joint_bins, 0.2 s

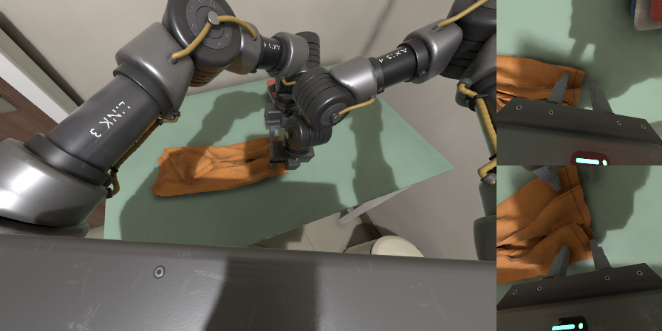R joints 102 13 -113 126 -64 -15 11, 429 -81 27, 19 12 -97, 15 -98 -9, 40. L joints 102 -23 -130 55 -59 41 1, 537 -80 28, -14 1 -99, 15 -99 -3, 41. Torso joints 628. Base. Camera 118 3 528, 51 3 -86, 5 -100 0

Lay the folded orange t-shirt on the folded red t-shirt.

127 131 127 128 129 127 125 93 126 128 127 127 129 127 128 94 128 128 128 128
